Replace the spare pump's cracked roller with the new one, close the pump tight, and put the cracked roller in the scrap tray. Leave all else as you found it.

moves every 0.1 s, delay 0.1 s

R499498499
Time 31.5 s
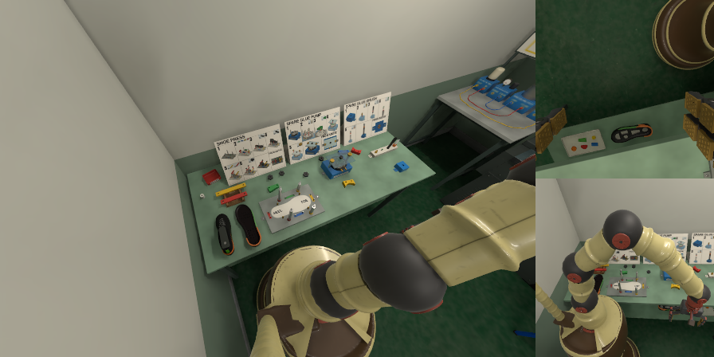C557 R659692304499600500402499482132e593548274

B504500500
B512499500
R499499500 B522497500
B529496500
B531496500
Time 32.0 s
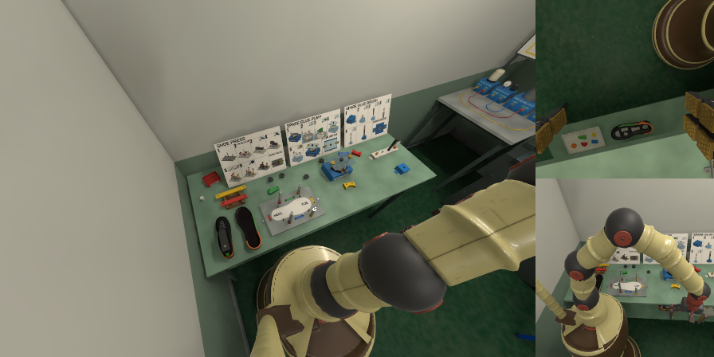C556 R659692306499600501402499482132e593548275

B526497500
B516498500
hold
hold
hold
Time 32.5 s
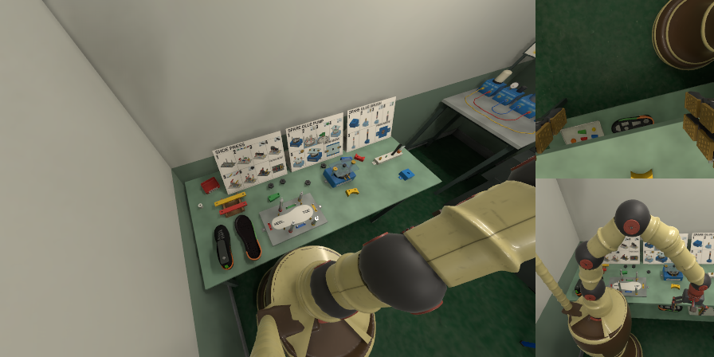C557 R659692303499600500402499482132e593548272

hold
hold
hold
hold
hold
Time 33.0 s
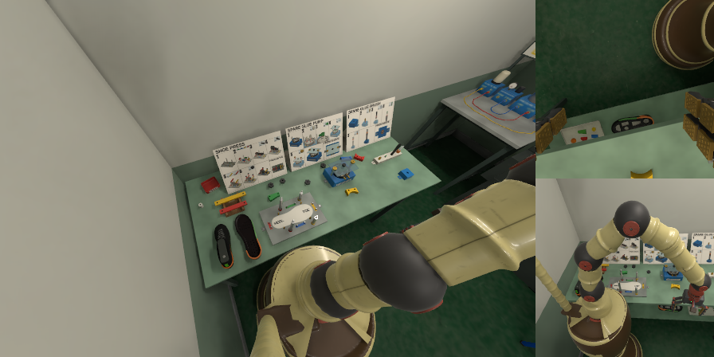C557 R659692304499600500402499482132e593548274

hold
R493499512500511500460
R486501527500523500460
R480502540500532499460
R476502546501538499500
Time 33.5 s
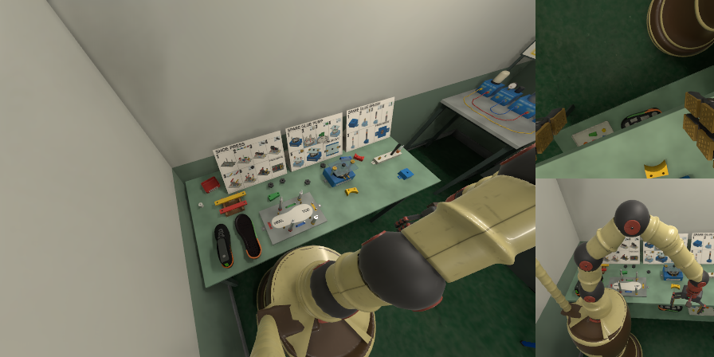C557 R655693312499600500400499505131e592548277

R475501548501541500460
R475501547501541500460
R476501547501541500460
R475501548502541500460
R475500549502541500460
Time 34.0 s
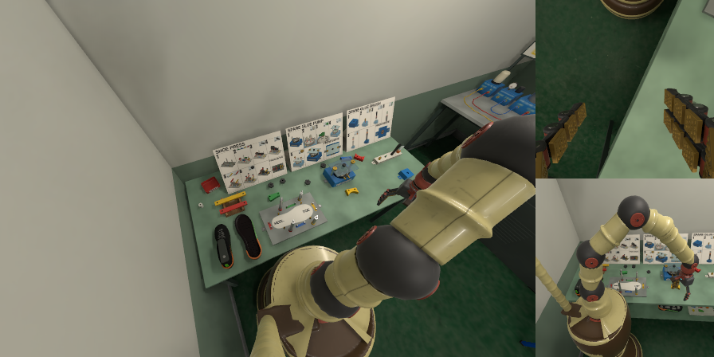C557 R641694340501600500437501578086e586551291

R475501548502541500460
R475500548502542500466
R475500548502542501500
R476499548502542501500
R476500548501541500500
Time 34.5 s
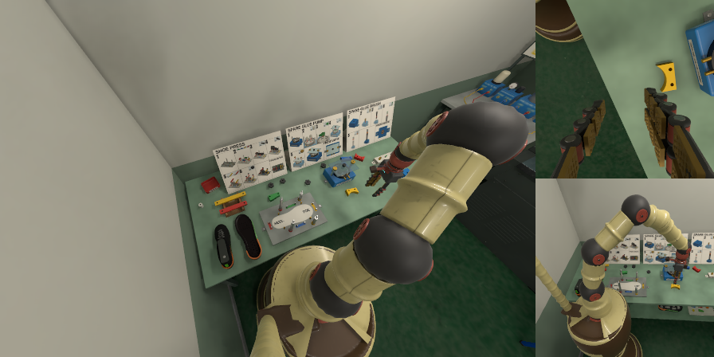C557 R629695364501600500502500600045e583554301

R475500548501541500500
R475499549502542500500
R475498548502542500500
R475498547502542500500
R475499547502542500500
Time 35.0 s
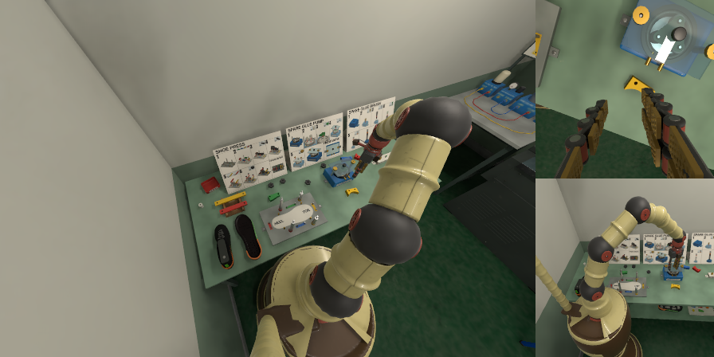C557 R616696389500600499571501570042e579561315

R476499548502542500500
R477503546501540500500
R479506541501537500500
R485515527502529500500
R492519513502520500500
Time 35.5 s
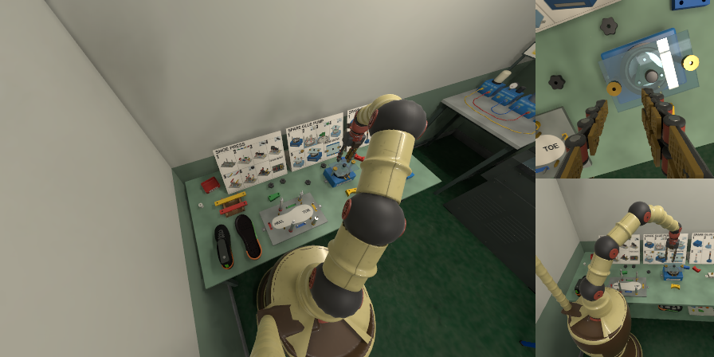C557 R605698413500600499600500505042e574572329

R497514502501510500500
R499503499
hold
R499498498501500500500
R499499499
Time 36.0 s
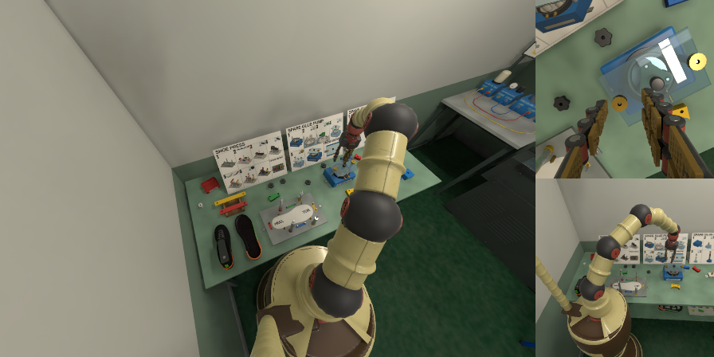C557 R603704416500600500600500492042e574576333

R498500498
R495507492
R491515485
R492524486
R495527492501500500500
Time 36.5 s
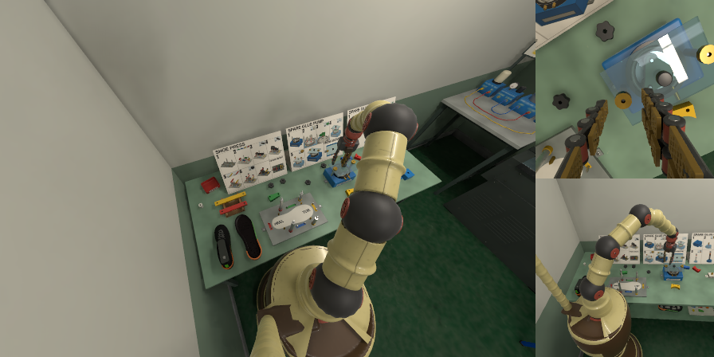C557 R601710412500600500600500492042e574577333

R498524497
R499515498
R499506499
R499500498
hold
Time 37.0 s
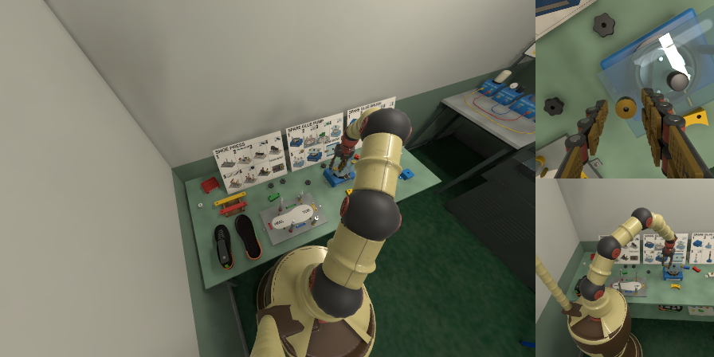C557 R601719411500600500600500492042e574581335

hold
hold
hold
R499497499
R498496498
hold
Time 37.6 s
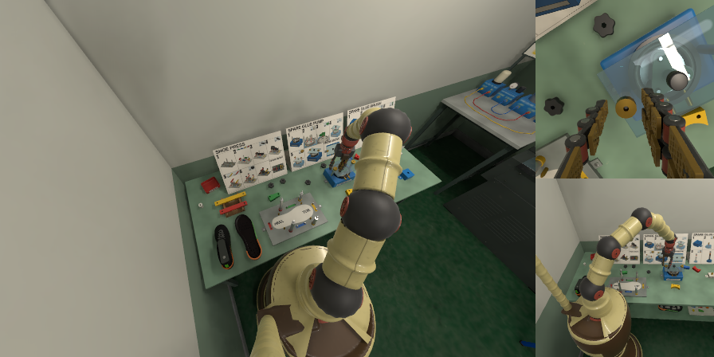C557 R601718411500600500600500492042e574581335

hold
hold
hold
R500498499500500500478
hold
hold
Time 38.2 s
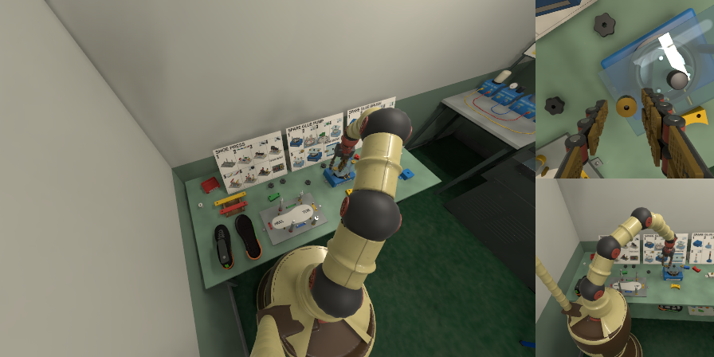C557 R601718411500600500600500492042e574580335

hold
hold
hold
hold
hold
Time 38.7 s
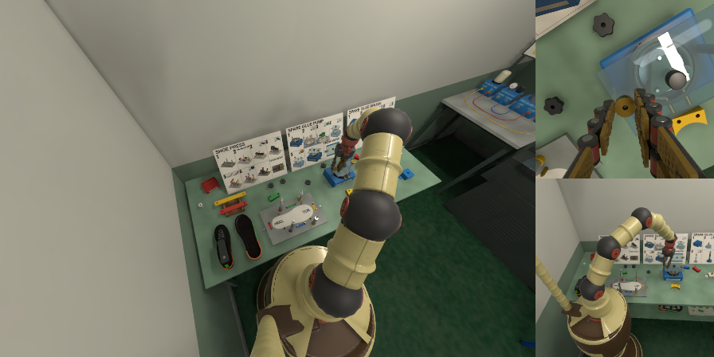C557 R601718411500600500600500492024e574581335

hold
R498498499500499500495
R498498499500486500500
R498498499500463500500
R498498499500446500500
R498498499500441500500
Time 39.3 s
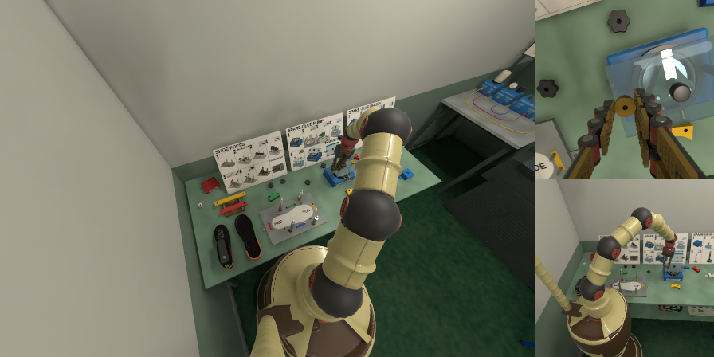C557 R601718411500600500596500527024e574581335

R497498499499440500500
R497498499499439500500
R497498499499439501500
R497498499499440501500
R497498499499440501500
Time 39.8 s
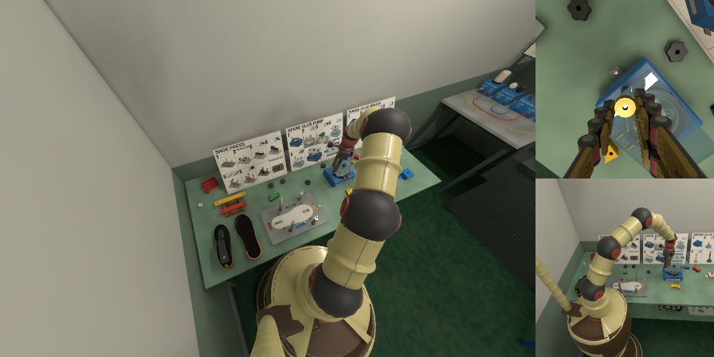C557 R601718411500600500520500598024e573581335

R497498498499439501500
R497498498499439501500
R497498498499440500500
R497498498499440500500
R497498498499439500500
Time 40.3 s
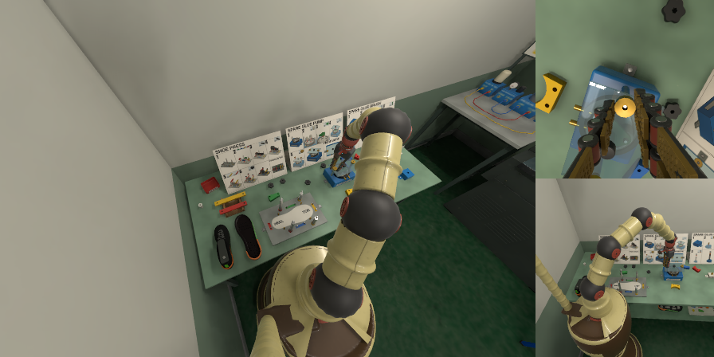C557 R601718411501600500415500552024e573580334

R497498498498439500500
R497498498498440500500
R497498498499440500500
R497498498499439501500
R497498498499439501500
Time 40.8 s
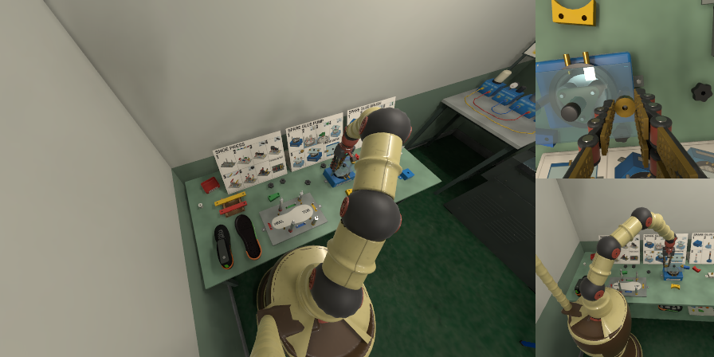C557 R601718411501600500410501457024e573580334

R497498498499440500500
R497498498499440500500
R497498498499439500500
R497498498499439501500
R497498498499440501500
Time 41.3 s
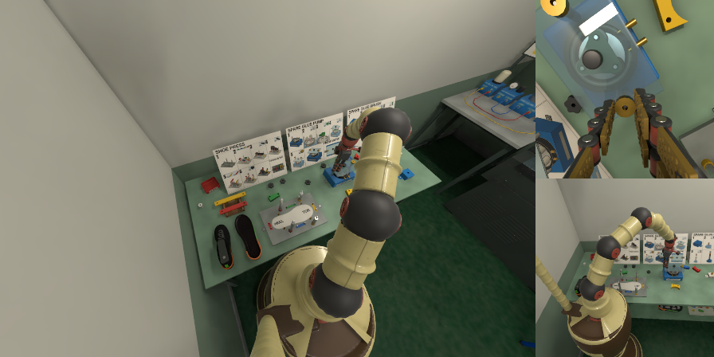C557 R601718411501600501499501400024e573580334

R498498498499440500500
R498498498499439500500
R498498498499452500500
R498498498500476500500
hold
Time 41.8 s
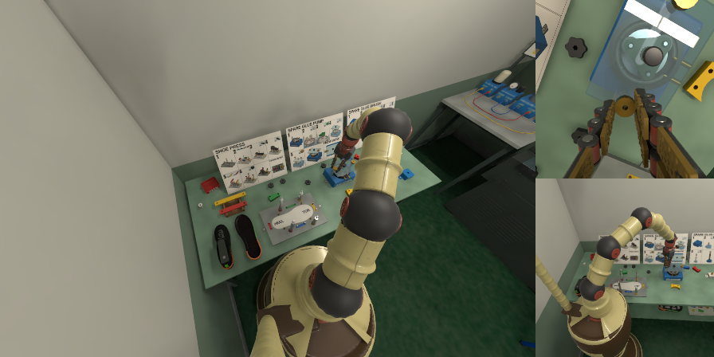C557 R601718411500600500581500442024e574580334

hold
R499498498
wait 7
R499498498500500500514
R499498498500500500509
hold
hold
hold
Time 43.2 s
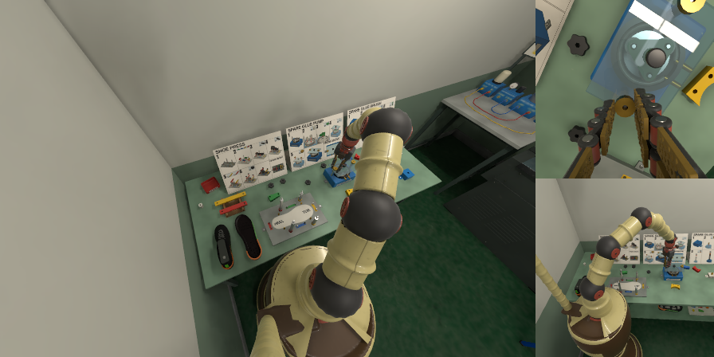C557 R601718411500600501582500443024e574580334

hold
R500498500
R499498500500515500500
R498498499500539500500
R498498498500555500500
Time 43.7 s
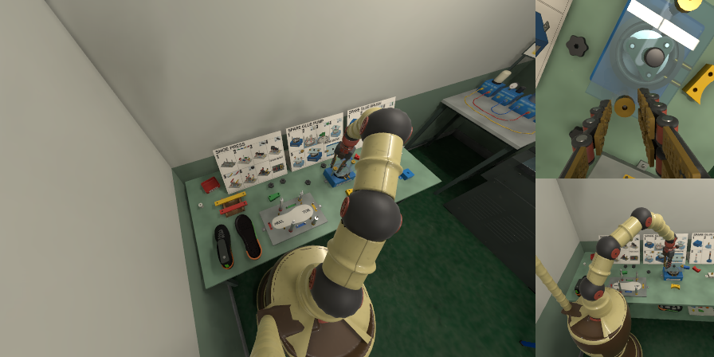C557 R601718411500600501578500437033e574580335

R498498498501559500500
R499498499501560500500
R499498499501560500500
R500498499500560500500
R499498499500559500500
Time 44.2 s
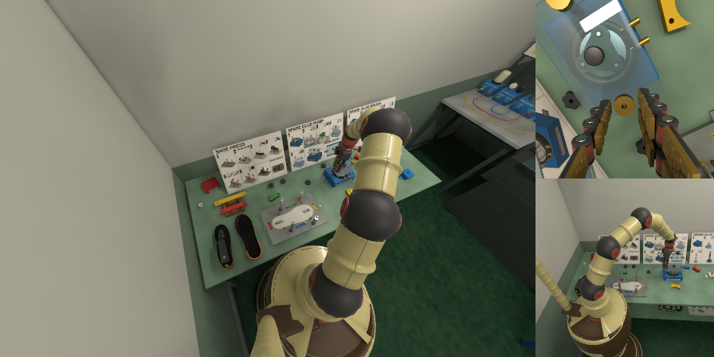C557 R601718411500600500482500402033e574581335

R499498499501559500500
R499498498501560499500
R500497498501560500500
R499498498501560500500
R499498499500560500500
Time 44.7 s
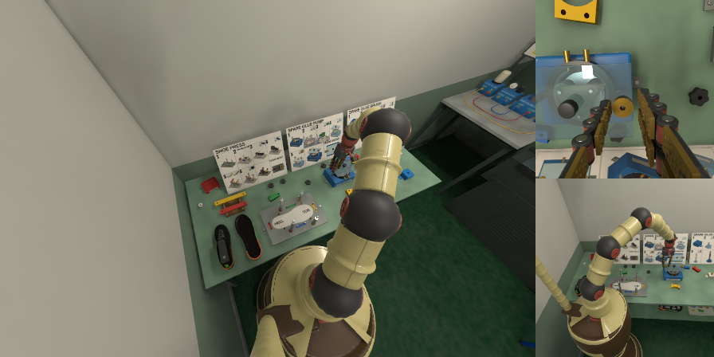C557 R601718411500600500404500472033e574581334

R499498499500559500500
R499498499501559500500
R499498498501560500500
R499498498501560500500
R500498499501560500500
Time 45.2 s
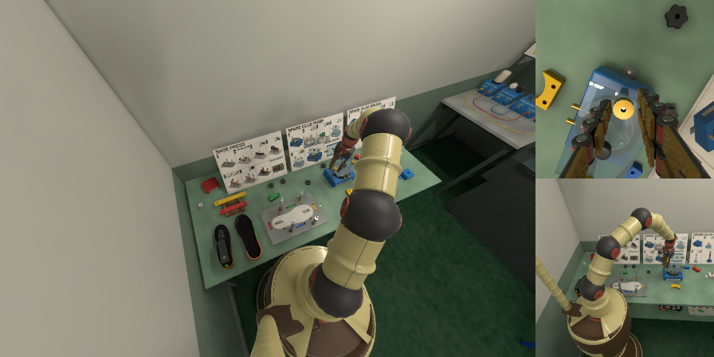C557 R601718411500600499432500573033e574581334

R499498499501560500500
R499498499501560500500
R499498499501559500500
R499498499501559500500
R499498499501560500500
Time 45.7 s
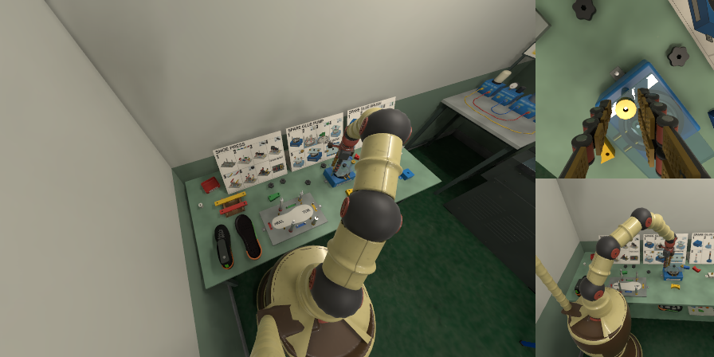C557 R601718411500600500535500594033e574581334

R499498499500560500500
R499498498500560500500
R499498499501559500500
R499498499501544500500
R499497499501520500500
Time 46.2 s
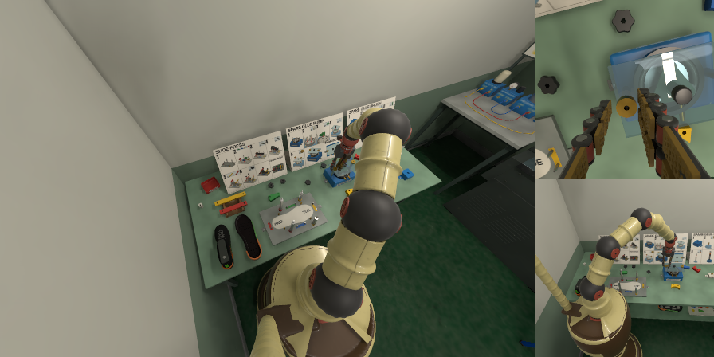C557 R601718411500600500599500510033e574581334

R499498498500505500500
R499498498
R499498499500500499488
hold
hold
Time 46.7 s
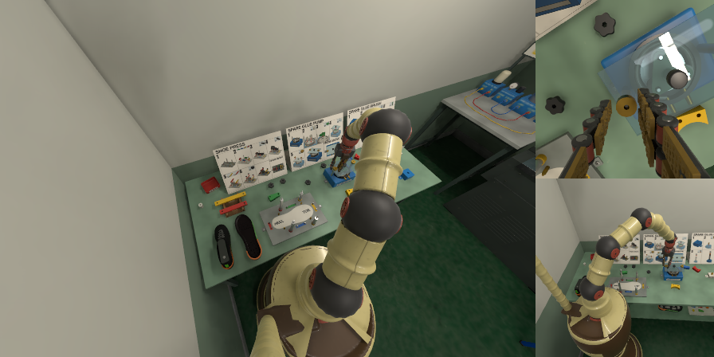C557 R601718411500600500600500492033e574581334

hold
hold
hold
hold
hold
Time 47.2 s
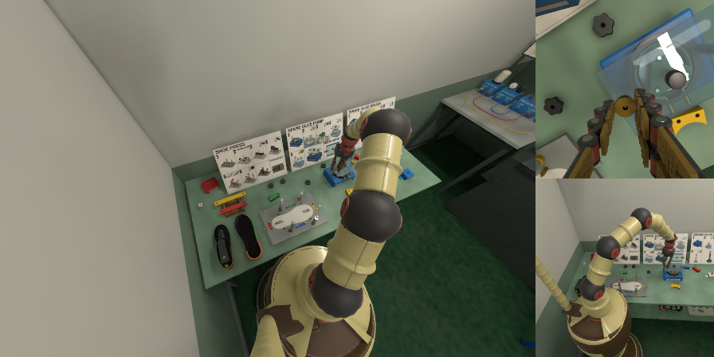C557 R600718411500600500600500492024e573581334

R498498499500499501495
R498498499500484501500
R498498499500461500500
R498498499500445500500
R498498499499440500500
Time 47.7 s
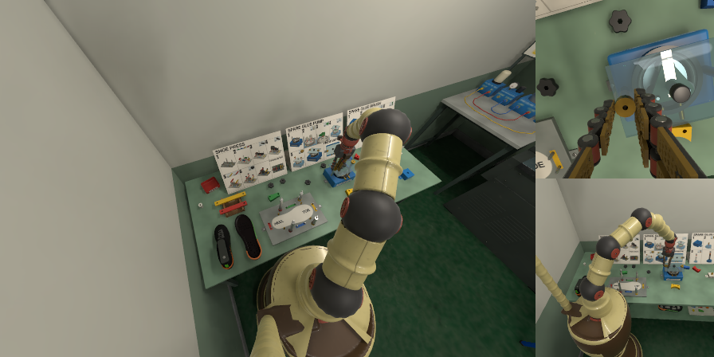C557 R601718411500600500596500528024e574581334

R498498499499440500500
R497498499499440501500
R497498499500439501500
R497498499500439501500
R497498499499439501500
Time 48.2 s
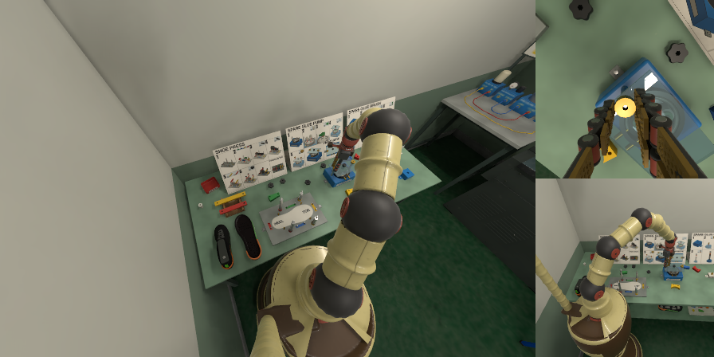C557 R601718411500600500517500598024e573581334

R497498499499440500500
R497498499499440500500
R497498499499439501500
R497498498499439501500
R497498498499440500500
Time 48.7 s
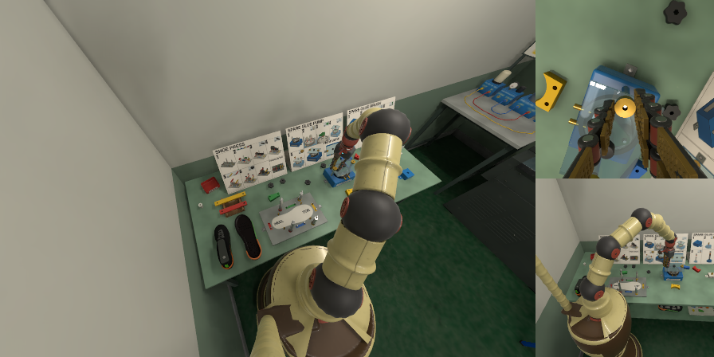C557 R601718411500600500414500550024e573581334

R497498498499440500500
R497497498499439500500
R497497498499439500500
R497498498499439500500
R497498498499440500500
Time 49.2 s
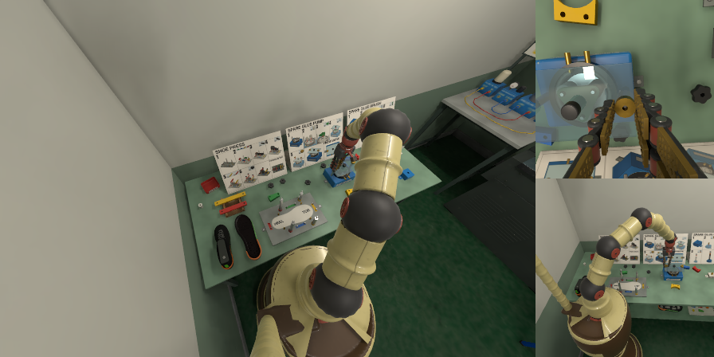C557 R601718411501600500416501445024e573581334

R497497498499440500500
R497497498499439500500
R497497498499439500500
R497497498499440501500
R497498498498440501500
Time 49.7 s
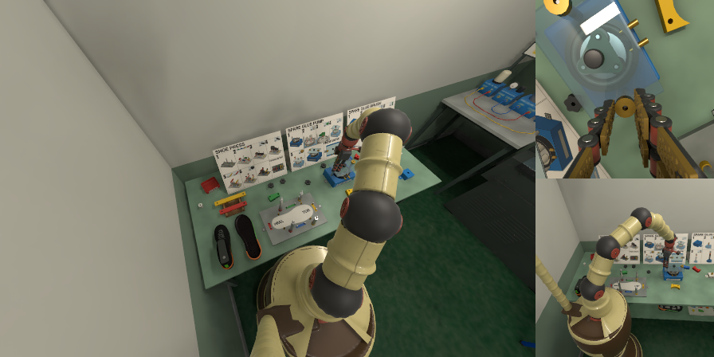C557 R601718411501600501501501400024e573580334

R497498498499439500500
R498497498499439500500
R498497498499455500500
R498497498500479500500
R498498498500494500500
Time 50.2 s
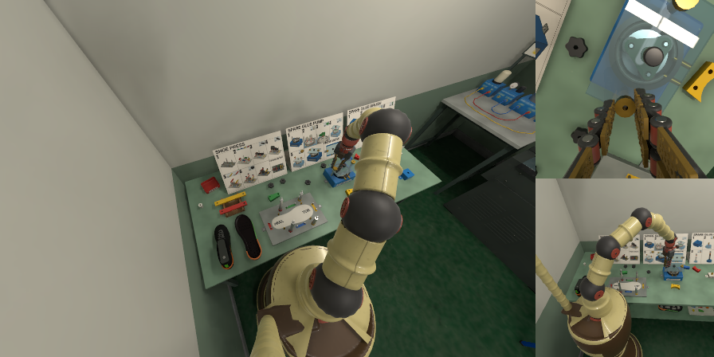C557 R601718411500600500581500442024e574581334

hold
R499498499500500500500
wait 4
R499498499500500500515
R499498499500500500509
hold
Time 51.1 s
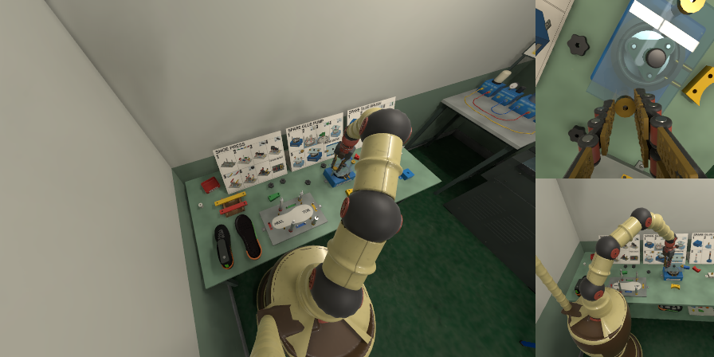C557 R601718411500600501582500443024e574581334

hold
hold
hold
R499498498500511500500
R498498498500534500500
